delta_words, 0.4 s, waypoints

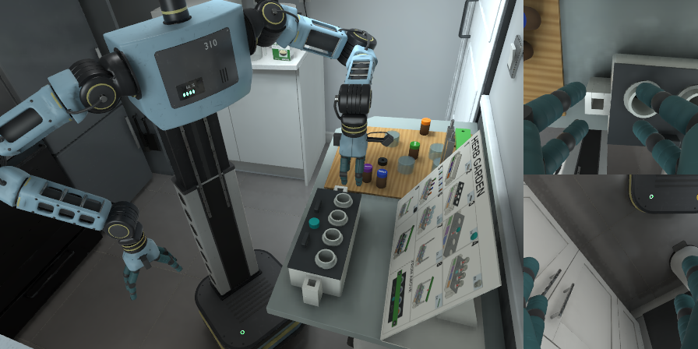R -399 767 568, 0 100 0, 82 0 58, 112, tips 19 -66 131, 19 66 131, -19 66 131, -19 -66 131. L 158 620 733, 0 100 0, -30 0 -95, 39, tips 18 28 131, 19 -28 131, -19 -28 131, -19 28 131. Base. Camera 761, -9 62 78, 99 14 0

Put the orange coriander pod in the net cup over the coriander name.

R away 1 tipaway 0i500500500m500500500 L right 112 up 7 away 125 ccw 13 open 1t500500500i500500500m500500500r500500500
